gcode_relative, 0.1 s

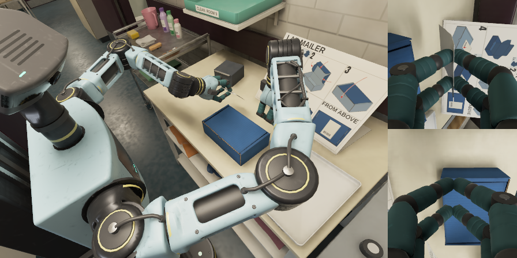R 557 -129 182, 0 0 -100, -100 -1 0, 0, tips 19 -5 130, 19 8 130, -19 7 130, -19 -6 130. L 557 99 176, 82 1 -57, 57 0 82, 0, tips 18 6 130, 19 -5 130, -19 -5 130, -19 6 130. Base. Camera 162 -411 673, 27 63 -73, 81 -56 -17

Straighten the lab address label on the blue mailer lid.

T1 G91 G1 X1.6 Y19.2 Z-1.3
T2 G91 G1 X-13.7 Y-19.6 Z-0.6 A0.3 B-1.0 C0.2 S0.0
